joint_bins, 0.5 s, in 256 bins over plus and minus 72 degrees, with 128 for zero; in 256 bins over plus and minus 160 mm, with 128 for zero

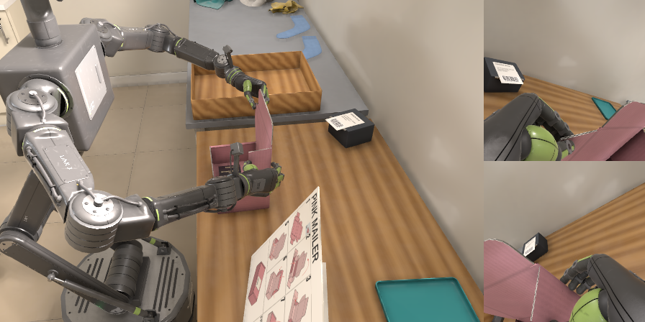R joints 69 55 -93 95 136 -11 24, 543 -109 941, -4 94 -34, 98 -4 -21, 51, tips 13 15 124, 21 82 126, 3 81 124, -12 82 122, -28 83 109. L joints 48 60 -64 95 139 -18 4, 540 163 970, 2 -94 -34, -100 -2 0, 0, tips 14 -41 124, 19 -53 126, 4 -53 125, -12 -52 122, -27 -50 109. Torso joints 427. Base. Camera 510 -961 1639, -2 78 -62, 100 0 -3

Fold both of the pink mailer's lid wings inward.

128 126 129 126 128 126 128 124 129 132 128 128 124 129 128 125 128 128 128 128 128 125 128 128 128 128 128 128 128 128 0 128 128 128 128 128 128 128 128 128 128 128 128 128 128 128 128 128 128 128
